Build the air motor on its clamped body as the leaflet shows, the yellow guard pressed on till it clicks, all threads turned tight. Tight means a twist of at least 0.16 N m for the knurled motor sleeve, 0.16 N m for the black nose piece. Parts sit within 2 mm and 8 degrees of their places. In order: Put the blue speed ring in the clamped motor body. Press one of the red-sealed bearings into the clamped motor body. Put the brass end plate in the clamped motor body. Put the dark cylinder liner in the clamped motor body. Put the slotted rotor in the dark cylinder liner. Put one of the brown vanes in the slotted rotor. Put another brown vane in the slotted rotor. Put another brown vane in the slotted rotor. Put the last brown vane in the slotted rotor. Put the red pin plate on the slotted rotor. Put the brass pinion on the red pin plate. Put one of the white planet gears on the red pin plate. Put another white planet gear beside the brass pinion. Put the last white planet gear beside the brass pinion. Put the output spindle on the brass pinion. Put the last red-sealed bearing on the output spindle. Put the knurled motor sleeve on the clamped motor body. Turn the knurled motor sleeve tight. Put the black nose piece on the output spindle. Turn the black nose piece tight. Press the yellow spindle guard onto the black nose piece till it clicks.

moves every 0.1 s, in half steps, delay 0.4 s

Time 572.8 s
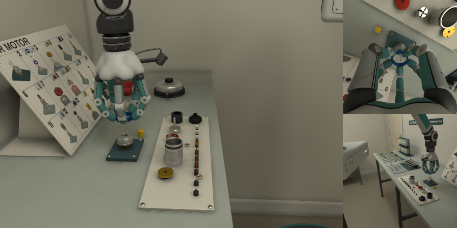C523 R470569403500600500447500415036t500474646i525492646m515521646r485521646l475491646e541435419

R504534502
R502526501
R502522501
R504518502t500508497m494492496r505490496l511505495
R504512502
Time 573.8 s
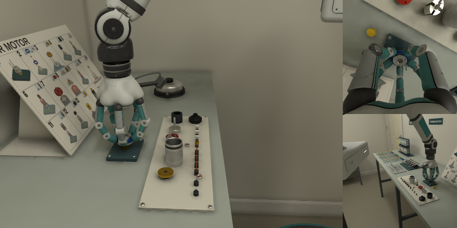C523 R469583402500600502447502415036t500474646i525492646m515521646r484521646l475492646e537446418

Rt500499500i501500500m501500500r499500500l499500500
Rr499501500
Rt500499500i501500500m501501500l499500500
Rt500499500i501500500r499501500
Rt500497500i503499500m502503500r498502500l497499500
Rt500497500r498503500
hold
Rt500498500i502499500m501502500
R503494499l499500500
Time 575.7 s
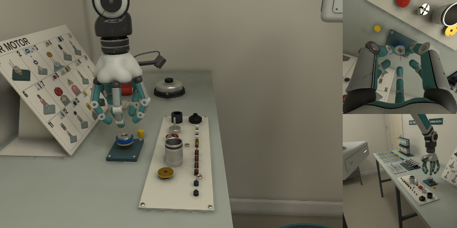C523 R469569402500600500447500415048t500468646i531490646m519526646r481526647l470490647e541437419

Rt500499500i501499501m501501500r499501500l499499500
Rt500491503i511496503m505507503r495507503l488496503
Rt500473506i538488504m516522506r484522505l462488504
Rt500458503i562480495m524533503r473537502l438480495
Rt500454497i567478482m527537498r472539497l433478482
Rt500468495i548484479m521528495r480528495l452484479
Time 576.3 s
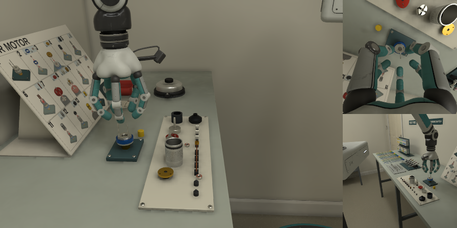C523 R469568402500600500447500415049t500467646i531490647m519526646r481526647l469490647e542435420

Rt500483496
Ri510497491m505507497l490497491
Rl496499496
hold
R502498501500498500500t500505500m499499500r501499500
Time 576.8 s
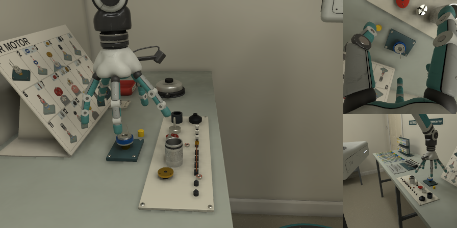C523 R469568402500600500447500415156t500413648i606465635m550569649r449570648l393465635e542435420

R502496501500494500500t500508500m497496500r503496500
R504494500500490500500t500511500m495493500r505493500
R505492498500480500500t500510499m494492499r506492499
R508494498500470500500t500508499m494492499r506492499
R511496497499462502500t500506500m494492500r506492500
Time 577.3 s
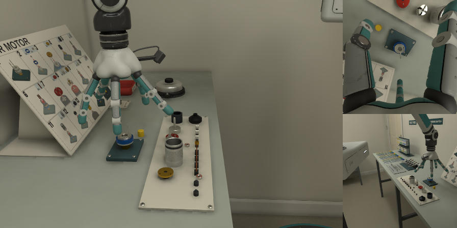C523 R469568402500600500448500415158t500411647i609465633m553572647r448572647l391465632e542435420

R512496495499460502500t500505500m494492500r506492500
R515496492500460500500t500505500m493491500r506491500
R519498490500462500500t500506500m493491500r506491500
R521500486500462500500t500507500m493490500r506491500
R521498486500460500500t500507500m493490500r507491500
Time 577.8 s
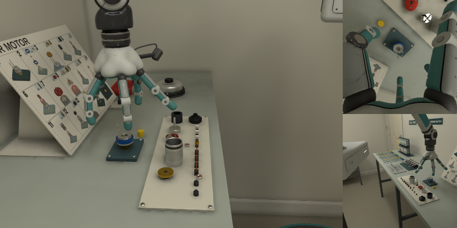C523 R470567401500600500471500404131t500427647i608465633m543559646r457560647l391465632e542434419

R523500487500460500500t500507500m493490500r507491500
R525500486500460500500t500508500m493491500r507491500
R525500486500462500500t500508500m493491499r507490500
R523500487500462500500t500508500m493490495r507490496
R523500487500460500500t500509500m493491491r507490491
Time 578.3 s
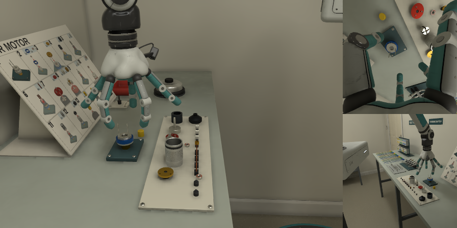C523 R474567398500600500508500400102t500437647i608465633m533545646r466546647l391465632e544432417

R524500485500460500500t500510500m494491489r507491488
R524500485500462500500t500511497m494492491r506492490
R523500487500462500500t500511493m494492495r506492494
R523500487500460500500t500511489m494491497r506491497
R524502485500460500500t500511489m494492499r506492499
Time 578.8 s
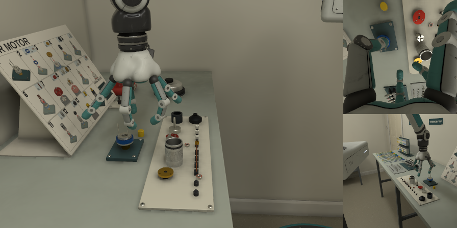C523 R480568394500600500543500410069t500449647i608465633m522531640r477531641l391465632e546430415

R525502486500462500500t500510492m497495499r503495499
R523502487499462502500t500509497m497496500r503496500
R523502487498460499500t500507499m498497500r503496500
R524502485498460499500t500506500r502497500
R524502485500462500500t500505500
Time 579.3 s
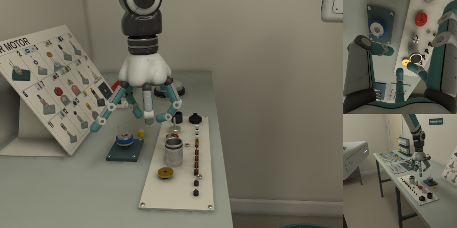C523 R486569390500600500573500431037t500467635i608465633m514519633r486519633l391465632e548428413

R525504486500462500500t500506500
R523504487500460500500t500501499m499499499r501499499
R523504487500460500500t500505497i502499498m496495497r503495497l499499499
R523506487500466500500t500501500i504499496m500499500r501500500l497499497
R524506485500472500500t500504498i503499497m499498498r502498498l498499498
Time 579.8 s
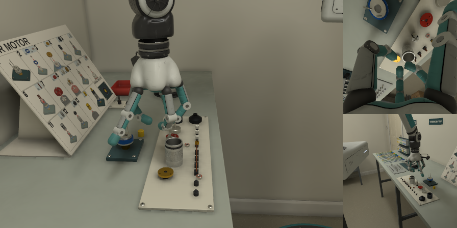C523 R491570386500600500592500462024t500478633i608465633m511515633r489515633l391465632e550427410

R524506485499482502500t500500501i502499498m502502501r499502501l496499496
R525506486t500500501m501502501
R524508488500498500500
R523508487r499501501
R523510487i504499496
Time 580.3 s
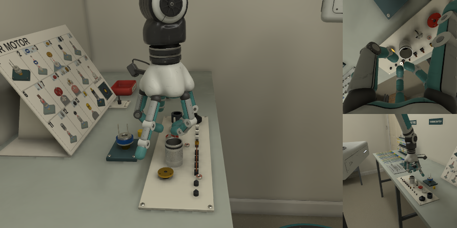C523 R497572382500600500600500492017t500482631i608465634m510513631r491513631l390464632e551426407

R524510485
R524510485i503499498
R524512485
R523514487i504499496
R523514487i504499496
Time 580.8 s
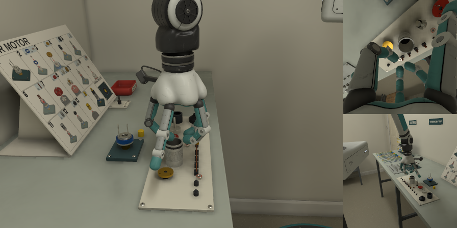C523 R502575378500600500600500494020t500482632i608465634m511515632r490515632l390464632e552426404

R522514489i503499497
R522514489
R518514492
R513512493
R510514494
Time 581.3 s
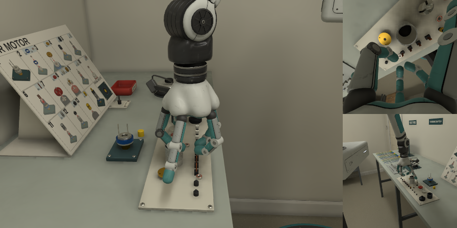C523 R508579374500600500600500494020t500482632i612464630m511515632r490515632l390464632e553428401

R509514496
R505514498
R502512501
R504508502
hold
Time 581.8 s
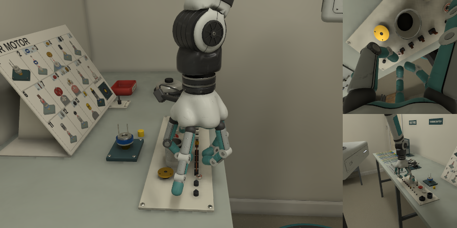C523 R511583372500600500600500494020t500482632i612463629m511515632r490515632l390464632e553430398

hold
hold
R500510500
R501522498
R501526498
R502522501
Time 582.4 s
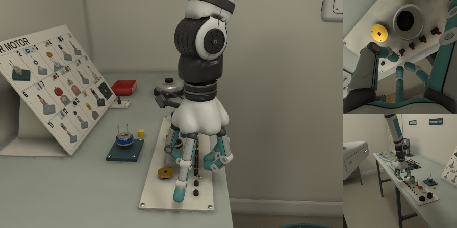C523 R512585372500600500600500494020t500482632i612463629m511515632r490515632l390464632e552432397

R504516502
R502512501
hold
R502500501
hold
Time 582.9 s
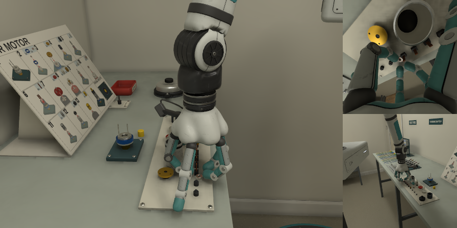C523 R511590371500600500600500494020t500482632i612463629m511515632r490515632l390464632e551437396

hold
Rt500502500m499499500r501499500l497499497
Rt500505500m497496500r503496500
hold
Rt500505500m497496500r503496500
Rt500505500m497496500r503496500
Rt500505500m497496500r503496500
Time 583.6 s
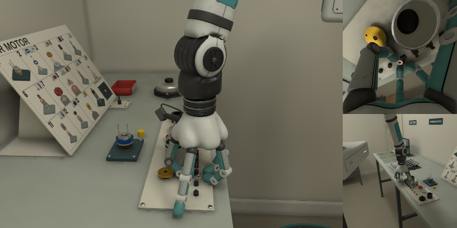C523 R512593371500600500600500494020t500482632i612463629m511515632r490515632l390464632e550438395

Rt500500499m500499499r500499499
Rt500502497i497501502m498498497r501498497l499500499
Rt500503496i494502505r502497496l503501502
R502492501t500503498i494502505r502498498l505502504
R502484501i495502504l505501504
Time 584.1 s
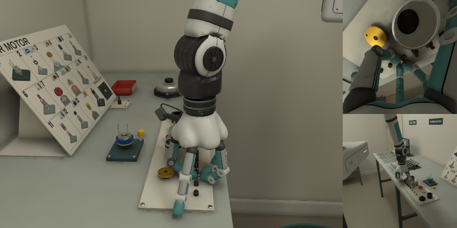C523 R511592371500600500600500494008t500489633i612463629m507510633r493510634l390464631e550438395

R502482501i494502505m498498499l502501502
R504482502i494502504m498498498
R504476502i494502504
R501468503i494502504l501500500
R498466504l501500500
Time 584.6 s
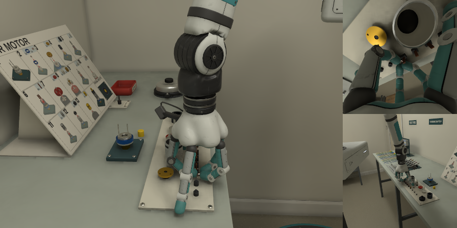C523 R511591371500600500600500494007t500489632i607465634m507510632r493509632l397467638e551437396

R494468506i496501503r502498498
R491472509i495501503l504501502
R487472511l506502504
R483472516
R479474518i499501501l505502503
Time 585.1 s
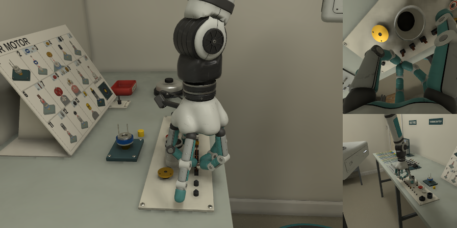C523 R511585372500600500600500494007t500489632i598468640m507510632r493509632l399467639e553432397

R479476518
R477478517
R476480519
R478480520
R479482518
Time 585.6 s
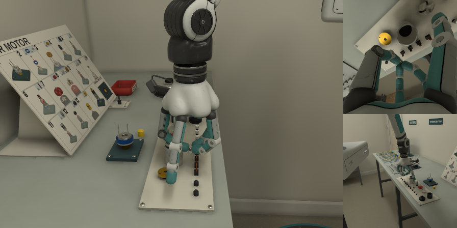C523 R507578375500600500600500494007t500489632i594469643m507510632r493509632l404469642e553428401

R479486518500502500500
R476488519500512500500
R476488519500528500500
R478490520500558500500
R479492518500586500500
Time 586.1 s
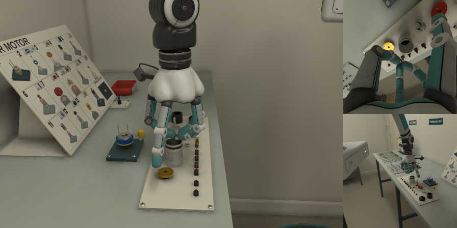C523 R500573380500600500600500494007t500489632i594470643m507510632r493509632l406470643e552426405

R477492517501602503500
R478494520502606501500
R479496518500608500500
R479496518500610500500
R478496520500610500500
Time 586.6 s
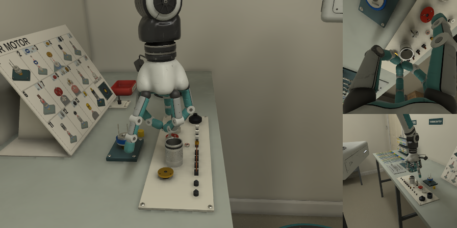C523 R493571385501600500589499455007t500489632i594470643m507510632r493509632l406470643e550426409

R476496519499608502500
R479498518499608502500
R479498518500610500500
R478500520500610500500
R476500519500608500500
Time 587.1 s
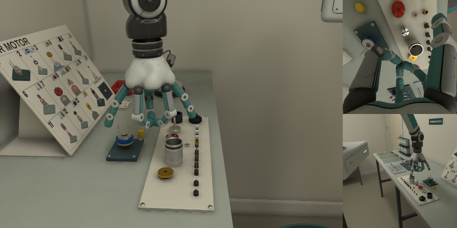C523 R487570389500600500511500401007t500489632i594470643m507510632r493509632l406470643e548428412

R477498517500608500500
R479498518500610500500t500502499m497497497
R479500518500610500500
R478500520500610500500m498498498
R478500520502610501500
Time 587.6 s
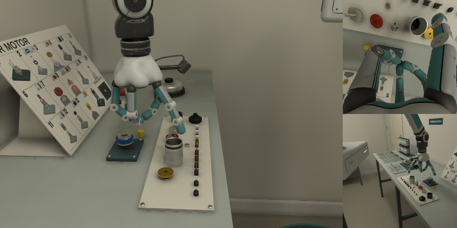C523 R480570394500600500422500438007t500489632i594470643m507510632r493509632l406470643e545431415

R479500518502608501500
R484500514499608502500
R484500512499608502500
R490502510500606500500
R494502508500600500500
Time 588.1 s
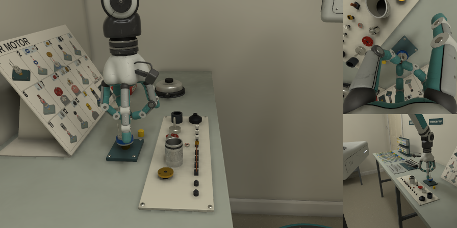C523 R473570399500600500406500534007t500489632i594470643m507509632r493509632l406470643e542434417

R497504505499572502500
R501502503499542502500
R502500501500518500500
R502498501
hold
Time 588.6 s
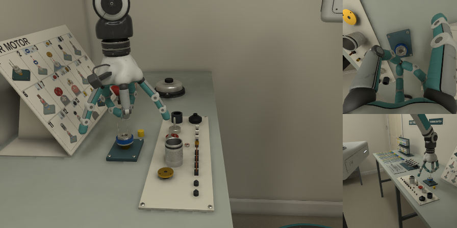C523 R469572402500600500475500597007t500489632i594470643m507509632r493509632l406470643e541437419

R504498502500500500500
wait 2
R500498500
R500504500
R500518500
R503534499
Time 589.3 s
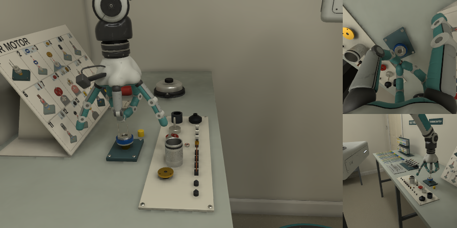C523 R469572402500600500494500600007t500489632i594470643m507509632r493509632l406470643e540438419

R504542500
R504538502
R504522502
hold
hold
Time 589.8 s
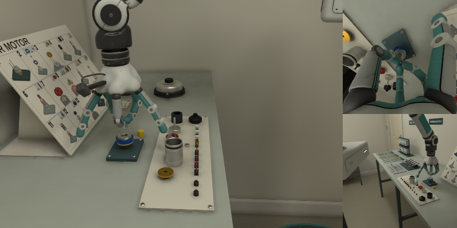C523 R469578402501600500494500600007t500489632i594470643m507509632r493509632l406470643e539441419

hold
R502498501
R502500501
R502502501
R502502501
hold
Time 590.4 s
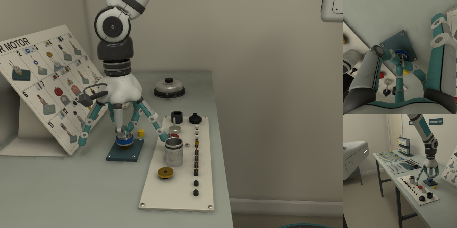C523 R469582402500600500494500600007t500489632i594470643m507509632r493509632l406470643e537445419

hold
hold
Rt500501499m499499499r501499499
Rt500500499m500499500r500499500
Rt500499500m500501500r500501500
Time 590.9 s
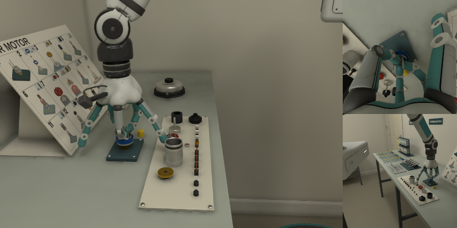C523 R469583402501600500494500600007t500489632i594470643m507509632r493509632l406470643e537446419

Rm501501500r499501500
Rt500497500i502499499m501502500r499502500l498499499
Rt500496500i510496493m502503500r498503500l489496493
Rt500496500i513496491r498503500l487496492
Ri513496491m501502501l488496491
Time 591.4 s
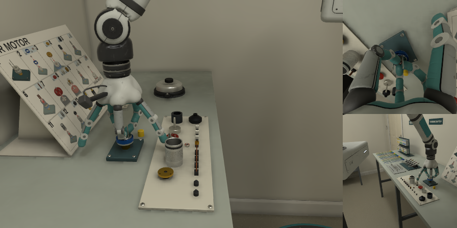C523 R469583402500600500494500600008t500488632i594470643m508509632r493509632l406470643e537446419

R504494502i510497492l491497492
R504484502i507498494l496498496
R502482501m500501500l492497493
R502488501
hold
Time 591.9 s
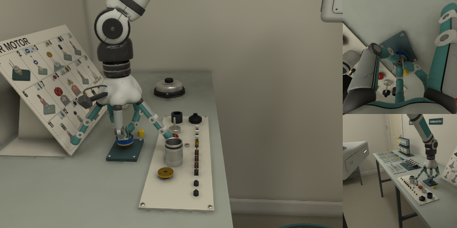C523 R469583402500600500494500600016t500484632i607465634m509512632r490513632l393466635e537446419

Rl497499497
hold
Rt500503500m498497500r502498500l499500499
Rt500505500m497496500r503497500
hold
Rt500505500m497496500r503496500
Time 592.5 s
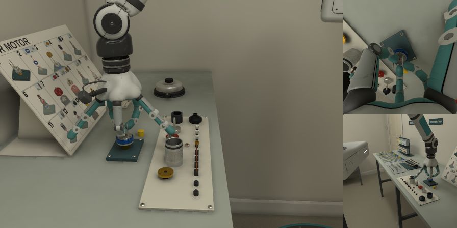C523 R468580402500600500494500600017t500483632i612464630m509513632r490513632l388463630e538444419

Rt500505500m497496500r503496500
Rt500505500m497496500r503496500
Rt500505500m496495501r504496500
Rt500504500m495495501r505495501
R504502502t500502498m496497496r503498497
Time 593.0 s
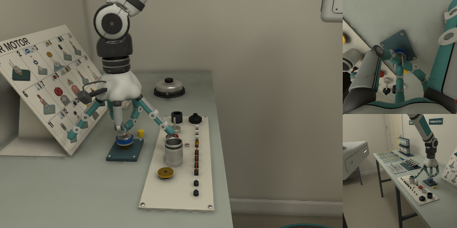C523 R468581402500600500494500600006t500490632i612464630m507509633r493509633l389464631e538444419

R504508502t500506495i494502505m494494494r505495494l503501503
R504512502t500504497m496497496r504498495l506502505
R502512501i494502505l505501504
R502512501i494501504r504498498
R503516499t500502498i495501504
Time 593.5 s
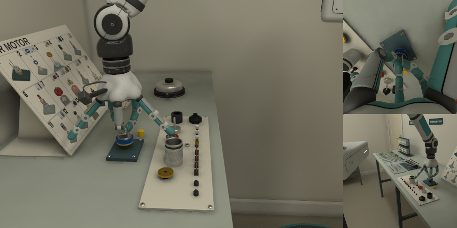C523 R469581402501600500494500600000t500494633i612464630m506505635r494506634l389464631e538445419

R503518499i496501503r503498498l497499498
R504522500
R504526500t500502499m498498500
R505530498t500506497m496496498r506496497l498500498
R505530498t500514489m491489491r511490490l499500499
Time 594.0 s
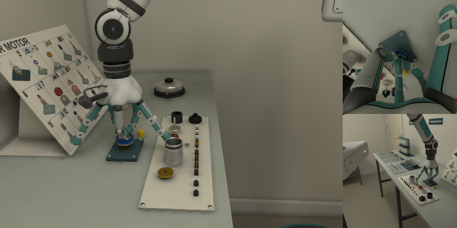C523 R468583403500600500494500600000t500494632i603466637m505505633r493505633l397466638e537447419

Rt500521481i496501502m487483483r515484483l502501502
Rt500521479i494502504m486482481r516483481l506502505
Rt500521480i494502504m486482482r516485482
Ri494502504l504502503
Ri494502503l502501501
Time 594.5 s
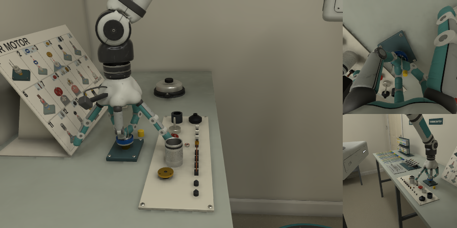C523 R468584403499600500494500600000t500495631i602467638m504504631r493504631l394465635e537448419

hold
Ri496502502l499500499
R507518499
R507498499i498501501
R507472499
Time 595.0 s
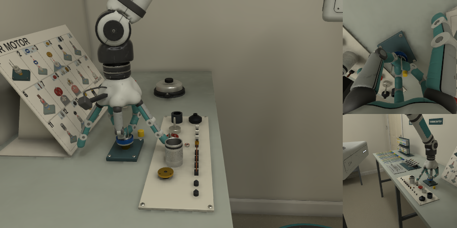C523 R468584403499600500494500600000t500496630i593470643m503505631r493503630l402468641e537448418

R507444499m486481481r516485481l496498497
R504430502t500521478m486481480
R505442503r516485480
R504464502t500521477
R502484501
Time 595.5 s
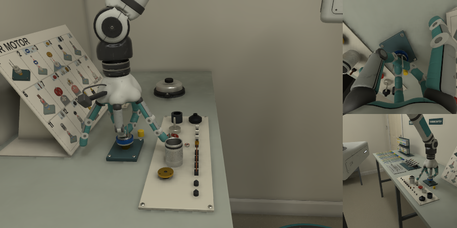C523 R468581402500600500494500600000t500496632i589471645m504505633r493503632l405469643e537446418

hold
Rt500518481i494502503m488484483r514487484l499500499
Rt500514485i493502503m490487487r512490487l501501501
Rt500508491i496501502m494494494r507495494l499500500
Rt500491506i507498497m503507507r498508507l497499498
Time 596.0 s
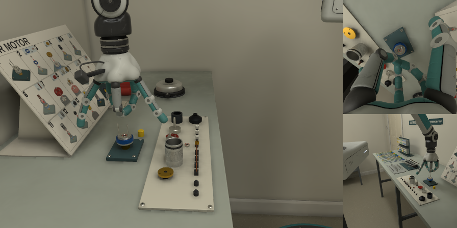C523 R469570402500600500494500600000t500496632i589471645m504504633r493503632l405469643e541437419

Rt500456519i519494490m520531518r475539520l490497493
Rt500426517i518494490m544563515r457564516l484495488
Rt500429507i513495492m543561506r459561506
Rt500455497i512496491
Rt500479495i510497492m514519494r489517494
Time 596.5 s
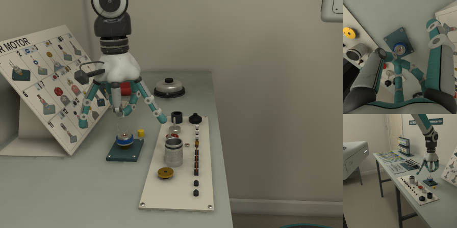C523 R469570402500600500494500600003t500491635i588472646m506507637r492506636l406470644e541437419

Rt500492497m506507497
Ri504499496
Rt500503499m499497499r502498499l494498494
R504494500t500507500m496494500r504494500
R504492500500498500500t500510500m494492500r506492500
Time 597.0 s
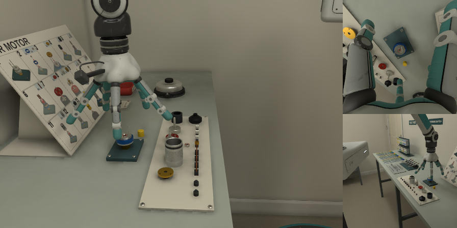C523 R469570402500600500494500600158t500410648i610464632m552573648r448572647l394466635e541437419

R506492497500494500500t500512500m494491500r506491500
R508494493500488500500t500510500m494492500r506491500
R511496492499482502500t500507500m494492500r506491500
R515496490499476502500t500505500m494492500r506491500
R516496488500470500500t500505500m494492500r506491500
